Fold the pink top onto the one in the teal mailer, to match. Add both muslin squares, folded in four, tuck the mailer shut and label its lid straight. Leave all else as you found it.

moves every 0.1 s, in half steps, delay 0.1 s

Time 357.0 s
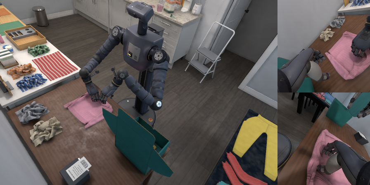C545 R435759485505600503564500423047t515516625i521578625m504578625r488578622l472580609e423729576 L465717447499600500584501554047t515484625i521422625m504423625r487422621l473420609e549714441

hold
hold
Rt500506500i500495500m500495500r500495500l500495500
R500500500
Ri500495500m500495500r500494500l500495500
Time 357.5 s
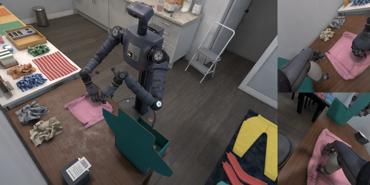C545 R435759485505600503564500423042t515518625i521575625m504575625r488576622l472577609e423729576 L465717447499600500584501554047t515484625i521422625m504423625r487422621l473420609e549714441

Rt500505500i500495500m500495500r500494500l500495500
Rt500504500m500495500r500494500l500495500
Rt500505500i500496500m500495500r500494500l500495500
Rt500505500i500496500m500495500r500494500l500495500
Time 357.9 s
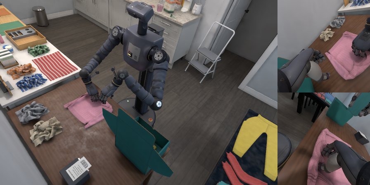C545 R435759485504600503564500423029t515525625i521569625m504568625r488568622l472571609e423729576 L465717447499600500584501554047t515484625i521422625m504423625r487422621l473420609e549714441

Rt500505500i500496500m500495500r500494500l500495500
Rt500505500i500495500m500495500r500494500l501495500
Rt500505500i500495500m500495500r500494500l501495500
Rt500505500i500495500m500495500r500494500l500495500
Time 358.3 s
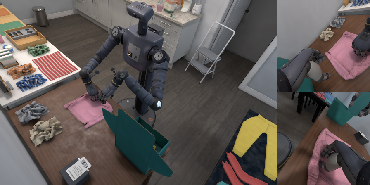C545 R435759485504600503564500423019t515530625i521564625m504563625r488561622l472565609e423729576 L465717447499600500584501554047t515484625i521422625m504423625r487422621l473420609e549714441

Rt500505500i500495500m500495500r500494500l500495500
Rt500506500i500495500m500495500r500494500l500495500
Rt500506500i500495500m500495500r500494499l500495500
Rt500506500i500495500m500495500r500494499l500495500
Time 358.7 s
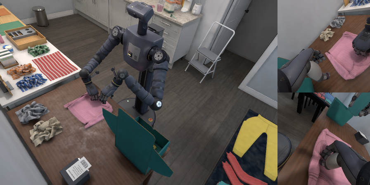C545 R435759485504600503564500423005t515537625i521557625m504556625r487552622l472558609e423729576 L465717447499600500584501554047t515484625i521422625m504423625r487422621l473420609e549714441

Rt500506500i500495500m500495500r500494500l500495500
Rt500507500i500494500m500494500l500495500
Rt500508499i500493499m500494500l500495500
Ri500491498m501494499l500496500
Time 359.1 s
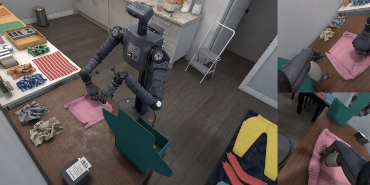C545 R435759485504600503564500423000t515539626i522555627m503551627r487547622l472552609e423729576 L465717447499600500584501554047t515484625i521422625m504423625r487422621l473420609e549714441

Rt501523492i499486495m501492496
Rt504539482i497478490m502488493
Rt506552471i496472486m502484491
hold
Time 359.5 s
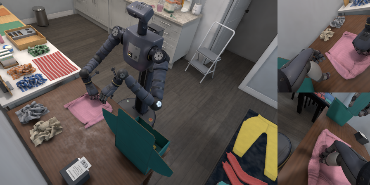C545 R435759485504600503564500423000t516540626i522553627m507550627r487547622l472549609e423729576 L465717447499600500584501554047t515484625i521422625m504423625r487422621l473420609e549714441

hold
hold
Rm502489493
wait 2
R502490504
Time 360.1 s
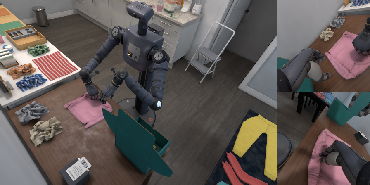C545 R435759485505600503564500423000t515541626i522554627m503546625r487547622l472549609e423729576 L465717447499600500584501554047t515484625i521422625m504423625r487422621l473420609e549714441

R504480504
R505476506
R505478506501500502500
R502486504
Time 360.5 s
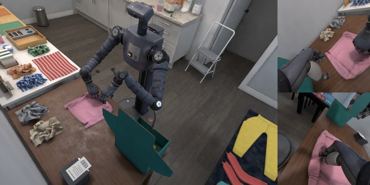C545 R436756486504600503564500423000t515541626i522554627m503545625r487547622l472549609e423728576 L465717447499600500584501554047t515484625i521422625m504423625r487422621l473420609e549714441

hold
hold
hold
R509490509
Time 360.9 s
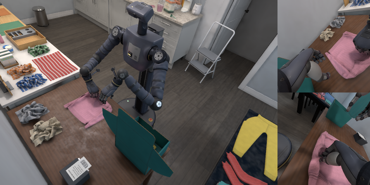C545 R436754486504600504564500423000t515541626i522554627m503545625r487547622l472549609e422728576 L465717447499600500584501554047t515484625i521422625m504423625r487422621l473420609e549714441

R516478519
R521474523
R521476523499500498500
R520486526e507508519
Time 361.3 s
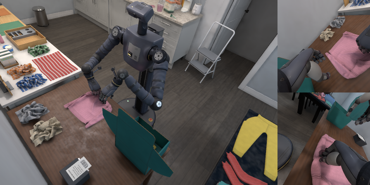C545 R440749491504600503564500423000t515542626i522554627m503545625r487547622l472549609e422728580 L465717447499600500584501554047t515484625i521422625m504423625r487422621l473420609e549714441

R522498527
R522504527
R522506527
R522512525500502500500
